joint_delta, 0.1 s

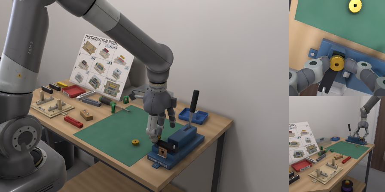R joints -4 14 -27 118 -7 57 -65, 479 -158 90, 1 0 -100, 93 36 0, 21, tips 0 -23 175, 30 99 175, 0 21 177, -30 94 176. Torso joints 663. Camera -176 -710 637, 66 62 -42, 68 -73 0

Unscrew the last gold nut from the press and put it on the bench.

R539498545497481504271485t500510496i500500500m500484494r500500500
